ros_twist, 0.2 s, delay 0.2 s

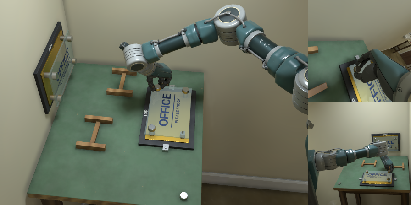R 361 -598 910, 0 0 -100, -92 -38 -1, 20, tips 15 28 125, 24 63 126, 6 63 125, -10 43 56, -22 42 51. Base. Camera 597 399 1919, -15 -67 -73, -98 21 1

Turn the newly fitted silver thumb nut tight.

twist: {linear: {x: 0.001, y: -0.007, z: 0.003}, angular: {x: 0.00, y: -0.02, z: 1.97}}
gripper: {position: 0.027}
thumb: {thumb_x: 0.001, thumb_y: -0.009, thumb_z: 0.000}
index: {index_x: 0.000, index_y: 0.005, index_z: 0.002}
middle: {middle_x: 0.000, middle_y: 0.005, middle_z: 0.001}
ring: {ring_x: 0.000, ring_y: 0.000, ring_z: 0.000}
little: {little_x: 0.000, little_y: 0.000, little_z: 0.000}
cmd_vel: {linear: {x: 0.000, y: 0.000}, angular: {z: 0.00}}
